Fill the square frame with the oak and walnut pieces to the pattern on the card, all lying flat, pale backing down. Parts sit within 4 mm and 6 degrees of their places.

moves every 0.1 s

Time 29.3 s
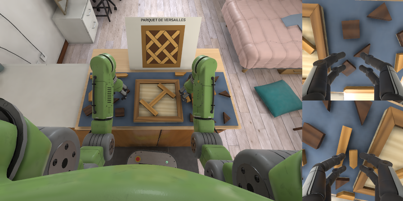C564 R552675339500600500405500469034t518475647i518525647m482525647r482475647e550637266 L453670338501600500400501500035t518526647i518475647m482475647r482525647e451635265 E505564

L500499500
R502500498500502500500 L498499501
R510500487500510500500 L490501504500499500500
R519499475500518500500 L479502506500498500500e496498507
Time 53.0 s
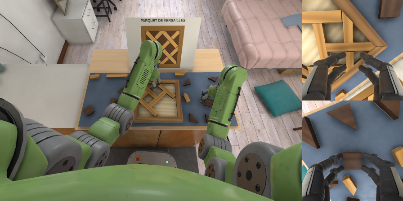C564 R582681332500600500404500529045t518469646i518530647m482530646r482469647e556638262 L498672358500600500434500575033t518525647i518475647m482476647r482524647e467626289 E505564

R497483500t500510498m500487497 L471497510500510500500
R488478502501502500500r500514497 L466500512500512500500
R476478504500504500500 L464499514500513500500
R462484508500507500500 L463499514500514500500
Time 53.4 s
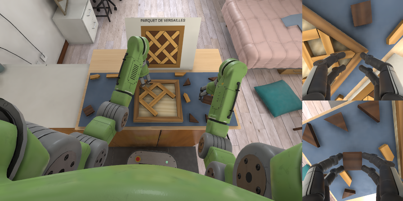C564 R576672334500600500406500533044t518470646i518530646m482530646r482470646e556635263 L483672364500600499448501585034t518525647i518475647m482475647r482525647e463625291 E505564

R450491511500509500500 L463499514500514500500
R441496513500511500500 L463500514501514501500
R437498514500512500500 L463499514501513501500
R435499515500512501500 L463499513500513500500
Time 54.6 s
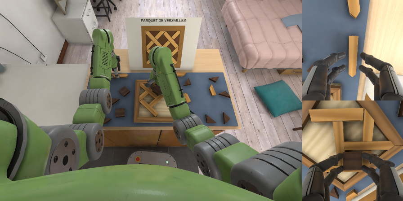C564 R509673350501600500429501570044t518470646i518530646m482530646r482470646e534633280 L444676380501600499497501600034t518525647i518475647m482475647r482525647e448618303 E505564

R497501500501501501500
hold
R501499499500500501500
R501499499500500501500
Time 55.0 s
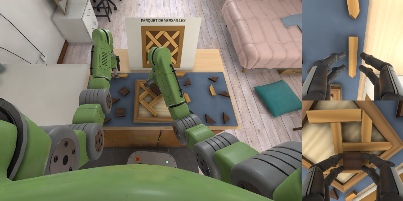C564 R508673350500600500429500571044t518470646i518530646m482530646r482470646e533633281 L444676380500600500497500600034t518525647i518475647m482475647r482525647e448619303 E505564

hold
R501499499
hold
R502498499 L502498499
hold
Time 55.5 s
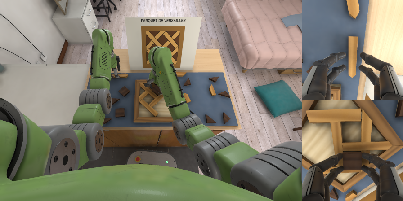C564 R508673350500600500429500571044t518470646i518530646m482530646r482470646e534633280 L444676380500600500497500600034t518525647i518475647m482475647r482525647e448619303 E505564

R502499499
L501499498
hold
hold
L501500499
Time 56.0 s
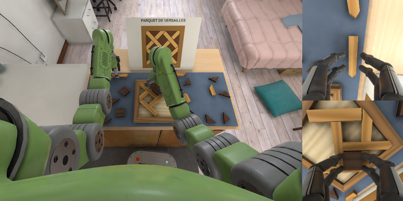C564 R508673350500600500429500571044t518470646i518530646m482530646r482470646e534633280 L444676380500600500497500600034t518525647i518475647m482475647r482525647e448619303 E505564

R501500498 L501503499
R501502498 L500504499
R501502499 L500505499
R500502499 L500505499
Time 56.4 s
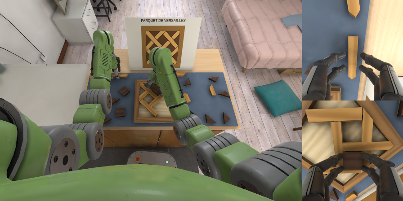C564 R508674350500600500429500571044t518470646i518530646m482530646r482470646e534633280 L444678380500600500497500600034t518525647i518475647m482475647r482525647e448619303 E505564

R500502499 L501505498
R501502499 L501504498
R501501498 L501504499
R501501498 L500503499
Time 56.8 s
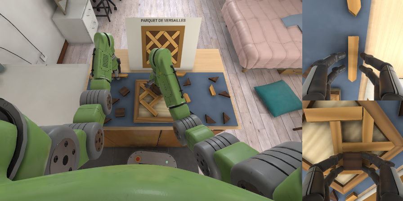C564 R508675350500600500429500571044t518470646i518530646m482530646r482470646e534633280 L444681380500600500497500600034t518525647i518475647m482475647r482525647e448620303 E505564

R501501499 L500501499
hold
R501500499
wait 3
R501498499t500506499i500492499m500492499r500508499 Lt500495500i500506500m500505500r500496500
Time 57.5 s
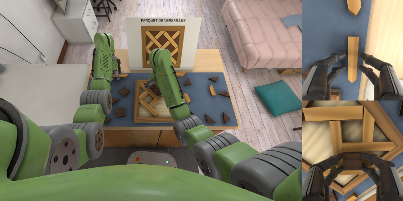C564 R508676350500600500429500571044t518470646i518530646m482530646r482469646e534634280 L444681380500600500497500600034t518525647i518475647m482475647r482525647e448620303 E505564

Rt500501500i500499500m500499500r500501500 Lt500494500r500495500
R501498499t500499500i500501500m500501500r500499500 Lt500494500i500506500m500506500r500495500
R500497499t500498500i500501500m500501500r500499500 Lt500494500i500506500m500506500r500495500
R500495499t500498500i500502500m500502500r500498500 Lt500494500i500506500m500506500r500495500
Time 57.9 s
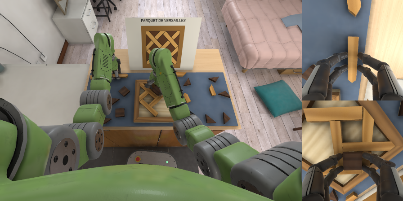C564 R508675350500600500429500571048t518467646i518532647m482532647r482468647e534633280 L444681380500600500497500600021t518519647i518481648m482481647r482519647e448620303 E505564

R502494498500499500500t500498500i500502500m500502500r500498500 Lt500499500i500501500m500501500r500495500
R509492498500495500500t500497500i500504500m500504500r500496500 Lt500496498i500507497m500506498r500495498
R518492499500490500500i500504500 L501498498t500492496i500512495m500511495r500491496
R530494498500484500500t500498500m500503500 L501491499t500489496i500516494m500515494r500487495
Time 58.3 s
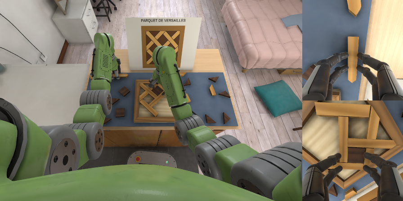C564 R513672350500600500422500563055t518465646i518536647m482535647r482464647e536633280 L444681380500600500497500600020t518518647i518482647m482482647r482518646e448620303 E505564

R540498497500478500500 L502483498r500487495
R546499497500474500500t500499500 L509478493501502500500
R549499497500472500500 L519478486500505500500t500490496
R550499496500472499500 L530483478500509501500
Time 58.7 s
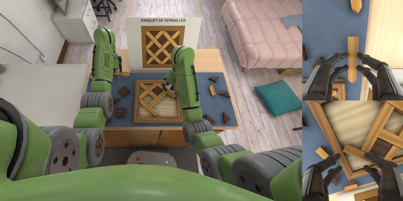C564 R533672349499600500404499529057t518464646i518536647m482536646r482464647e543634276 L449672376500600501502499600019t518518647i518482647m482482646r482518646e449619300 E505564

R551500496500471499500 L539491471500512500500
R551500497500471499500 L546497466499514500500
R550500497500471499500 L549499464499514500500
R550500497500471499500 L550500464499515500500
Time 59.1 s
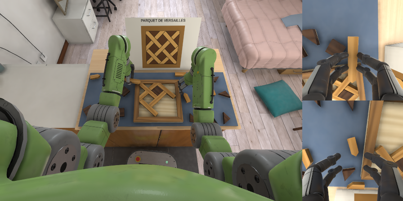C564 R554672348500600500401500487057t518464646i518536647m482536646r482464647e549634275 L468671363500600501522499598019t518517647i518482647m482482646r482518646e455623289 E505564

R550499498500471499500 L551500463499515500500
R550499498500472500500 L551500463499515500500
R550499498501472500500 L551500463499515499500
R550499497501471499500 L550500463499516499500
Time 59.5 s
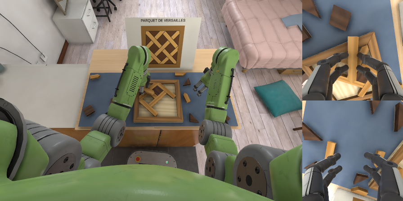C564 R575672347499600500414499448057t518464646i518536647m482536646r482464647e557631275 L489671348500600501542499591019t518517647i518482647m482482646r482518646e461626278 E505564

R549499497500471499500 L550500462499516499500
R549498497500471499500 L550500463499515500500
R549500497501472499500 L549500464499515500500
R545503497501474499500 L546500466500514499500
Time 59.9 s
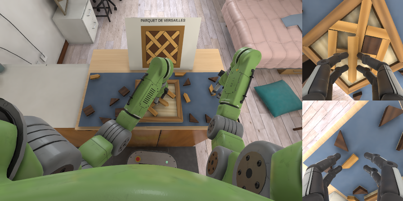C564 R596672346499600500443499418057t518464646i518536647m482536646r482464647e565628278 L510671332499600500561500579019t518517647i518482647m482482646r482518646e465626272 E505564

R539506497500477499500 L540500469500512499500
R530508498500482499500 L530504476499509499500
R520508499501488499500 L520506484499506499500
R509505499501494499500 L509505492500503499500
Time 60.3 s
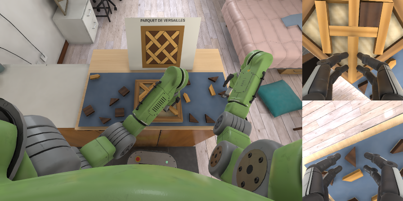C564 R608676346499600500464499407057t518464646i518536647m482536646r482464647e570626280 L522673324499600500570500571019t518517647i518482647m482482646r482518646e469627270 E505564

L502501497500501499500
hold
hold
hold
hold
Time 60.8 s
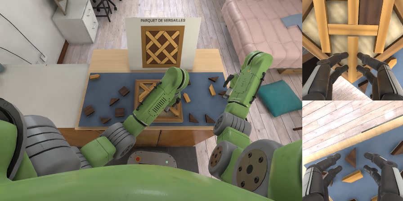C564 R608676346500600500464500407057t518464646i518536647m482536646r482464647e571626279 L522673323500600500571500571019t518517647i518482647m482482646r482518646e469627270 E505564

L499500500
R497499499 L498500500
hold
hold
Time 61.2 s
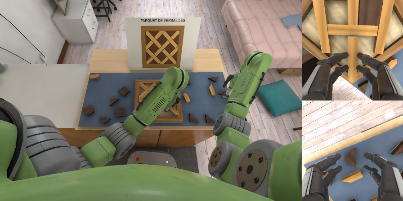C564 R608676346500600500464500407057t518464646i518536647m482536646r482464647e570626279 L522673324500600500571500571019t518517647i518482647m482482646r482518646e469627269 E505564

hold
hold
Rt500505500i500494500m500494500r500506500 L499500499
R499500500500499500500t500511500i500489500m500489500r500511500 L499502499500501500500
R499501500t500509500i500492500m500492500r500508500 L499503499
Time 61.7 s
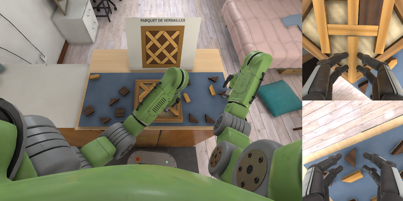C564 R608676346500600500465500406048t518468646i518532647m482532647r482468647e570626279 L522674324500600500571500570019t518517647i518482647m482482646r482518646e469628269 E505564

R499503499t500504500i500494499m500494499r500506499 L499504499
R499504499t500501500i500498500m500498500r500502500 L498504499
R499504499t500501500i500498500m500498500r500502500 L498503499
R499504499t500505499i500493499m500494499r500507499 L498502500
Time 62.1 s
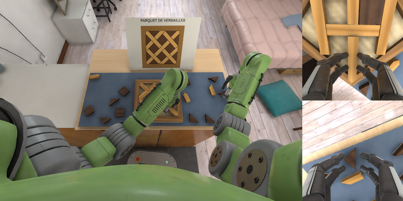C564 R608678346500600500465500406037t518473646i518527647m482526646r482474647e570627279 L521675324500600500571500570019t518517647i518482647m482482646r482518646e469628269 E505564

R499505499t500501500i500499500m500500501r500501500 L499501500
R499505499t500503499i500495499m500495499r500505499 L499502500
R499504499t500499500i500501500m500501500r500499500 L499504499
R499503499t500503500i500495499m500495499r500505499 L499505499
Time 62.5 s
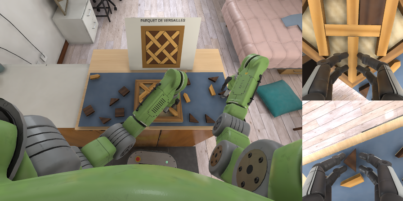C564 R608681346500600500465500406030t518476646i518522646m482523646r482478646e570627279 L521677324500600500571500570019t518517647i518482647m482482646r482518646e468629269 E505564

Rt500500501i500502501m500501501r500498501 L499504499
L499502499
R499499499i500503501r500497501 L499501499
Ri500501500 L499500499
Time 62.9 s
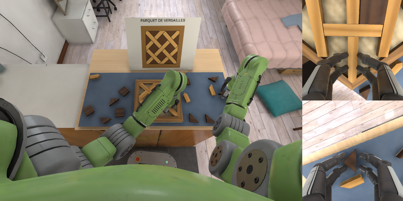C564 R608681346500600500465500406031t518476647i518524647m482523647r482476647e570628279 L521678324500600500571500570019t518517647i518482647m482482646r482518646e468629269 E505564

hold
hold
Rt500504500i500496500m500496500r500504500 L499499499t500494498i500510497m500509497r500491497
Rt500505500i500495500m500495500r500505500 Lt500498499i500502499m500502499r500498499
Rt500505500i500495500m500494500r500505500 L499498499t500501500i500499500m500499500r500501500
